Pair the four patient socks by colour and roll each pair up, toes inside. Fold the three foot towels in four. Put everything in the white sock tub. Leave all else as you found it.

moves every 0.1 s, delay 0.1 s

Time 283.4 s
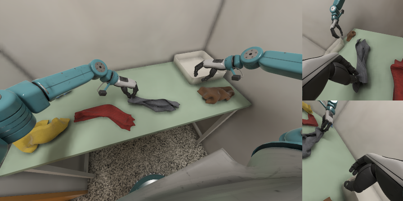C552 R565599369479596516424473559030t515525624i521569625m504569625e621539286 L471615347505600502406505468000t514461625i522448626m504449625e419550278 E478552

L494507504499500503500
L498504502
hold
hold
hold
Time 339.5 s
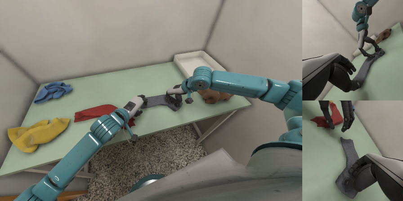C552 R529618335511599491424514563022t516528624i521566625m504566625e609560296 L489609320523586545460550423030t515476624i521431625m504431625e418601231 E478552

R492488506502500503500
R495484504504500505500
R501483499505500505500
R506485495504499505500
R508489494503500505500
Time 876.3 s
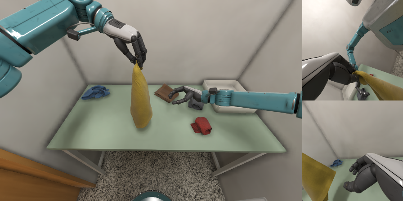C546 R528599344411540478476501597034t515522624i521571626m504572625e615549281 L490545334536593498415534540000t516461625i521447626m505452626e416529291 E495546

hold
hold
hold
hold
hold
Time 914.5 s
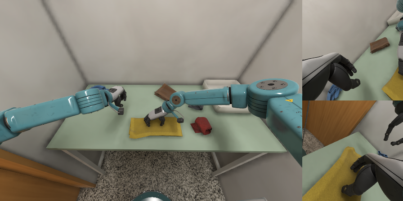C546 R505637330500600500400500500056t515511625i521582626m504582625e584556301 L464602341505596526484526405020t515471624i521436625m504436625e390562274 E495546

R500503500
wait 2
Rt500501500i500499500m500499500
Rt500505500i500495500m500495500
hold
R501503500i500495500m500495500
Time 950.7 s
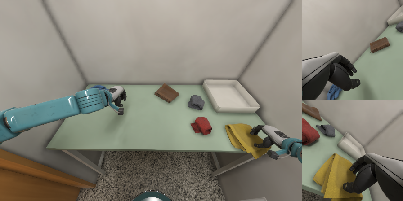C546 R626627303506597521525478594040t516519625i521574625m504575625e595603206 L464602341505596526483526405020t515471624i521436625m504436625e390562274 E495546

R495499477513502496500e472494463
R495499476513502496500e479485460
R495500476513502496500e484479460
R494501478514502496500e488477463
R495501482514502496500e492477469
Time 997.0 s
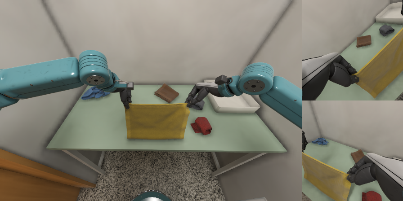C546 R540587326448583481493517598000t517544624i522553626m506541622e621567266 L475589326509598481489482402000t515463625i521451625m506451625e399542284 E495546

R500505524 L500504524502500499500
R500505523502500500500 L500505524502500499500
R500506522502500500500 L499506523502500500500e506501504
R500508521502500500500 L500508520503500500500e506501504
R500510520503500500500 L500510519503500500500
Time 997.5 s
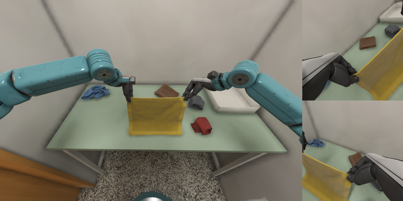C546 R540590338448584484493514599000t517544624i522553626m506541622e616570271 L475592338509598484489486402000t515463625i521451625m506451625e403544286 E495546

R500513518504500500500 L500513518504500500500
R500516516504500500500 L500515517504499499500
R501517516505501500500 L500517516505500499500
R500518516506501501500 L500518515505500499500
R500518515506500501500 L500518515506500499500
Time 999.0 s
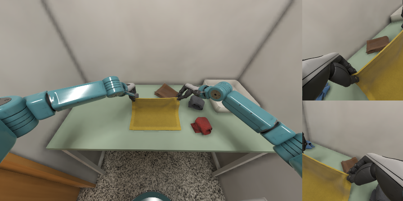C547 R538610362447584505493490599000t516543624i522552626m506541622e606581275 L473612362512599509490510401000t515463625i521451625m506451625e407557289 E495546

R500500500
hold
R500500500
hold
R501500499501500500500 L500500498501500500500
R500501496503500500500 L500501496503500499500
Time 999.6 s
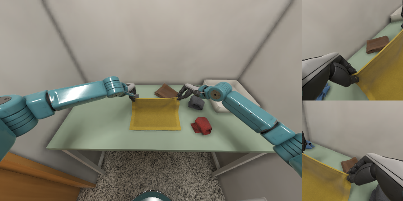C546 R540612359447584505493489599000t516543624i522552626m506541622e608582272 L475614359512599509489510401000t515463625i521451625m506451625e408558287 E495546

R500503492505501499500 L499503493505500499500
R499505487507501498500 L499503489507500499500
R499506484509501498500 L499504486509499499500
R499506483510500498500 L499506484510499499500
R500507482510500498500 L500507483510500499500
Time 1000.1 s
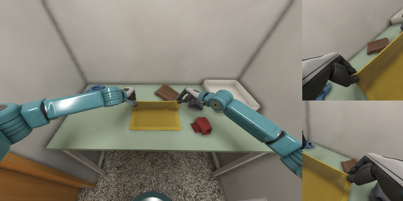C546 R540614354449585516494478597000t516543624i522552626m506541622e610585265 L475615354513597521490522403000t515463625i521451625m506451625e404562284 E495546

R499508482510501498500 L500507483509500500500
R499509482509501498500 L499508483509500500500
R499509482509501498500 L499508483509500500500e493513489
R500509482509501498500 L499509483509500499500e494513489
R500510482509501498500 L499509484509500499500
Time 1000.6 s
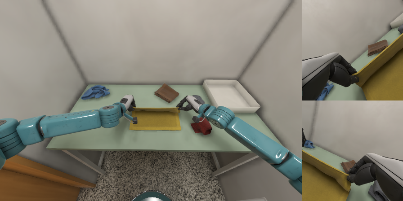C546 R540618345453582531494462592000t516543624i522552626m506541622e611591253 L475619346514592537491539408000t515463625i521451625m506451625e399570277 E495546

R500510483508501498500 L500510484508499500500
R499510484507501499500 L500509485507499500500
R500511485507501499500 L500510486507500500500
R500512485507501499500 L499512487506500500500
R499513486506501499500 L499512487506500500500
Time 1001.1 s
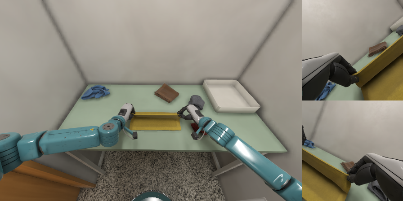C546 R540623337456578544494449586000t516543624i522552626m506541622e608598238 L474623338514586550491551414000t515463625i521451625m506451625e397578271 E495546

R499514487505501499500 L500512488506500500500
R499515488505501499500 L500513489505500500500
R499515488505501499500 L500514490504499500500e503509493
R499515489504500499500 L500514491504499500500e503509494
R500515491503500499500 L500514492504500500500e503509494
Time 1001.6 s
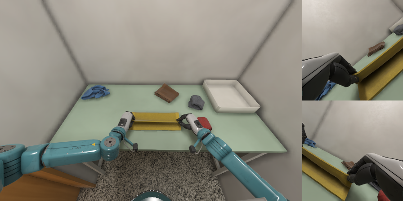C546 R540630330458575552495441581000t516543624i522552626m506541622e600604226 L474630333514581557492559419000t515463625i521451625m506451625e398584266 E495546

R500513493502501500500 L500512493503500500500
R500509495502501500500 L499509495
R499505497 L500505497
L500502499
L500501500
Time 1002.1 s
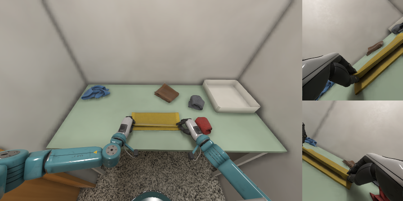C546 R540635328459573555495438579000t516543624i522552626m506541622e595607219 L474635330514579560492561421000t515463625i521451625m506451625e399588263 E495546

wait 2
Ri496476488m499497498 Lt504466484
Rt502521490i497484493m499503500 Lt503475489i498514493m499505496
Rt500502498i499501499m499513503 Lt501493497i499498499m499493499
Rt499488500i500511500m499520504 Lt500507500i499487500m498486500
Rt500484501i500515500m499518504 Lt500510500i499484500m499486500
Rt499483502i499509498m499513503 Lt500512500i499487499
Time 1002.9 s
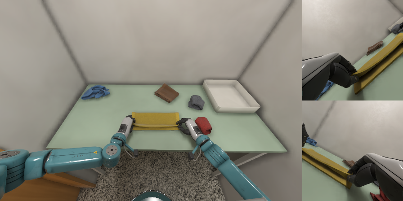C546 R540635328459573554495438579003t515539623i522560627m505553624e595607219 L474635330514579560492561421007t515464624i521443625m504441625e399588263 E495546

Rt500493501i499505498m499511502 Lt500505500i500495500m500497500
Rt500498500i499501498m500509501 Lt500501500i500501500
Rm500507500
Ri500499500m500504500
Rt500506499m500498499
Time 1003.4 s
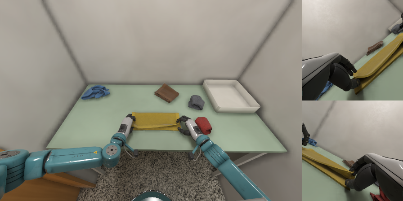C546 R540635328459573554495438579023t515529624i521568624m504568625e595607219 L474635330514579560492561421021t515471624i521435625m504435625e399588263 E495546

Rt501517495i500493499m500492498
Rt503527490i500486496m501488497
Rt503524489i500485495m501490496
Rt501511496i500492498m500494499
Rt500503499i499496499m500499500
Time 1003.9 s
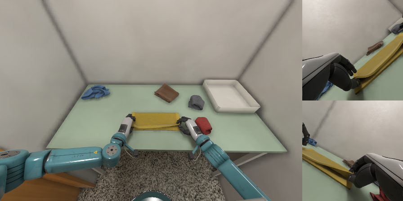C546 R540635328459573554495439579000t517547619i522560623m505558622e595607219 L474635330514579560492561421021t515471624i521436625m504435625e399588263 E495546

Rt499499501i499499500m500500501
R501500497t499495502i499500500m500501501 L500500496
R501499489500501499500t499493503i500501500 L498499489501500501500
R501497484500501497500t499494503i500502501m500501501 L497498484
R500494483500501496500t500495502m500501501 L497496484500500501500
R501492486498500496500t500489502i500501501m500505501 L497493485497500500500
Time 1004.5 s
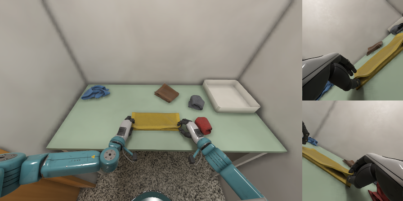C546 R540635323461574555494439579005t515540623i521563624m504559624e594606215 L473634326513578561492562422021t515471624i521436625m504435625e397588261 E495546

R500488488496498495500t500490502i500501501m500507501 L496490487495500500500
R500489491495497495500m500507501e525487508 L497490491495500501500e493491502
R500494495e516492507 L499495496
hold
Rt500499500
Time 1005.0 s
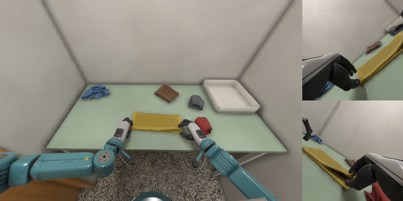C546 R540631318465579550488444582020t515530625i521565626m504566626e601602215 L472631321512582556491557418021t515471624i521436625m504435625e394585261 E495546

hold
Ri501500500m500499500 Lt500502500i500498500m500498500
R500499501499499499500t500494500i501506500m500505500 L501499500499500500500t500507500i500492500m500493500
R499496501498497499500t500490500i500511500m500509500 L501497500498500500500t500509500i500490500m500491500
R498492502496494498500i500509500m500507500 L502493502496499501500
R497489503495492496500i499504500 L502490503494498501500
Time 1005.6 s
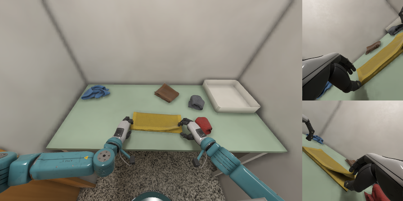C546 R540630318464581547485445583035t515523625i522572626m504573626e604600217 L472630321512583554491555417036t515478624i521427625m504428625e394585261 E495546

R496487505494490495500 L504488504493498501500
R495487505493489495500 L504488503493499501500
R495486506492488495500 L504488504492499501500
R496487506493488494500 L504488504492498501500
R496488506494488494500 L505489505493498501500
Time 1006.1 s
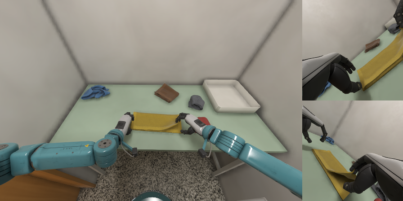C546 R537623320465589530465458583039t515520625i521574626m504574626e618588237 L474624322509590543493544410040t515480624i521425625m504426625e395582266 E495546

R495490506494488495500i500500499m500500499 L504491504493499501500
R495491506495488495500 L504492504493499501500
R494492506496488495500 L505493505493499501500
R494494506497488495500 L505495506494498501500e508492512
R494497507498487495500 L504497505494498501500
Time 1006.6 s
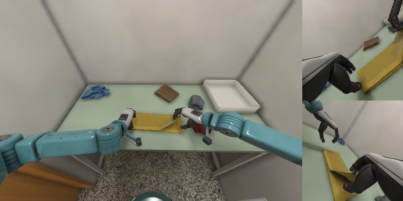C546 R535619323470594515443469577040t515520625i521575625m504574625e622576253 L476620324506595531494532405040t515480624i521425625m504426625e399579271 E495546

R493498507499487495500i501499500 L504498505494499501500
R492499506499487496500 L505499506494499501500
R493500506499487496500m500501501 L505500507495499501500
R493500507500487495500i500500501 L505500506495499501500
R492500508500487495500 L505500506495499501500
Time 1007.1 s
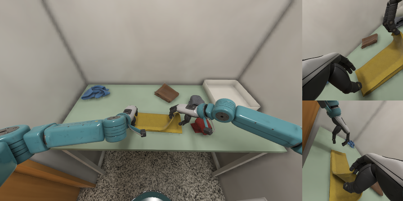C546 R532618326475597507425477561040t515520625i522574625m504575625e620573264 L479620327504598522496522402040t515480624i521425625m504426625e403576276 E495546

R492500508500487495500i499500500m500499500 L504500507495499501500
R492500508500487495500 L505500508495499501500
R492501508500487495500 L505500508495499500500
R492501509500487495500 L505501508495499500500
R492501509500487495500 L505501509495499501500
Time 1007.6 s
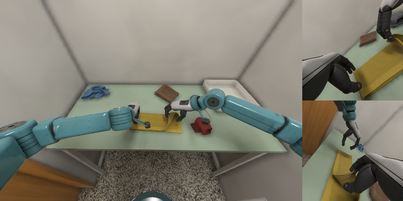C546 R528619330484599502410484541039t515520625i521574625m504574626e613573273 L481620330502599512498512401040t515480624i521425625m504426625e408575280 E495546

R491502509501487495500 L505501509496499501500
R491502509501487495500m500501500 L505501509496499500500
R491503509500486494500 L505502509496499500500
R491503509500486494500 L506502509496500501500
R491504509501487495500 L506503509497500501500
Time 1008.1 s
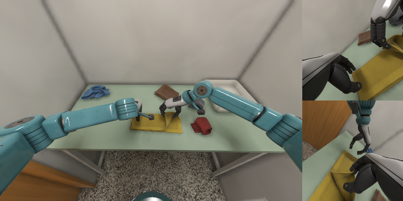C546 R524620334493600499402494518040t515520625i521574625m504574625e603574283 L484621335501600504499504400040t515480624i521425625m504426625e413574283 E495546

R492504509501489496500 L505503509498499500500
R494504507501491497500 L503502507498499500500
R496503505501493497500 L502501505
R498502503 L501501503499500500500
hold
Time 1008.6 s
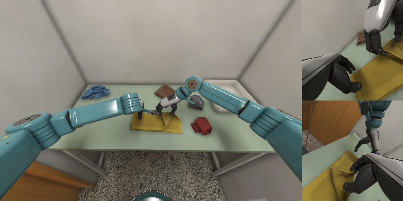C546 R521622338500600500400500500040t515520625i521574625m504575625e594573289 L486622338500600500500500400040t515480624i521425625m504426625e417573285 E495546

R499500500500500500500
Rm500500499 L501500500
R500500500i500500501
hold
hold
R502500498500502500500
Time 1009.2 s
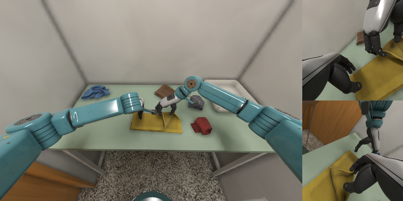C546 R520622338500600500400500500040t515520625i521575626m504575625e593573290 L486622338500600500500500400040t515480624i521425625m504426625e418573285 E495546

R504500496500504501500i500500499m500500501
R506500494500507501500
R508501493500510501500
R510501491500513502500
R511501490501514502500
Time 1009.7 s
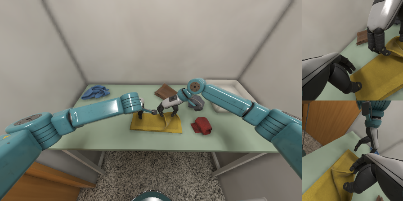C546 R523622336499600500400499510040t515520625i521574625m504575625e598574287 L486622338500600500500500400040t515480624i521425625m504426625e418573285 E495546

R511502490501514502500
R510502490500513502500e520497485
R510502490500513502500
R510502490500514501500
R509502490501514502500
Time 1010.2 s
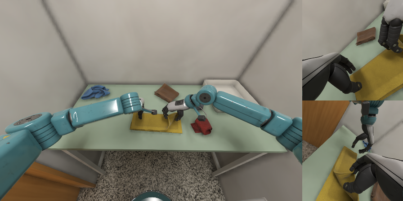C546 R528623331496600502406495534040t515520625i521574625m504575626e609573278 L486622338500600500500500400040t515480624i521425625m504426625e418573285 E495546

R509502490501514502500
R509503490501514502500
R509503490501514501500
R509504490501513501500
R508504490501513502500
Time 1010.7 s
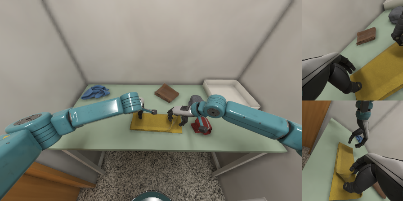C546 R533624326494600505418492557040t515520625i521574625m504575626e616573270 L486622338500600500500500400040t515480624i521425625m504426625e418573285 E495546

R508506490501514502500
R508506490501514501500
R508506490501514501500
R507506491501514501500
R507507491501514501500
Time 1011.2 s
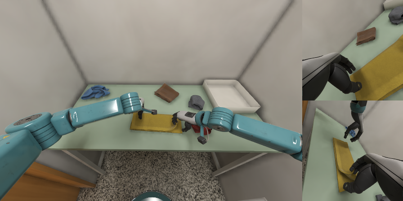C546 R537626321492599509435488575040t515520625i521574625m504575626e619575261 L486622338500600500500500400040t515480624i521425625m504426625e418573285 E495546

R506507491502513501500
R505508492502513501500
R505508492501514500500
R504509493501514500500
R504509493502514500500
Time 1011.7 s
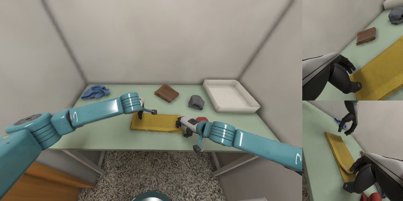C546 R540630316493599513456485589040t515520625i521574625m504575626e619580255 L486622338500600500500500400040t515480624i521425625m504426625e418573285 E495546

R503510493502513500500
R502509494501511500500m500499499
R502507496501509500500e495507496
R502505497501506500500e497504498
R501502498500503500500
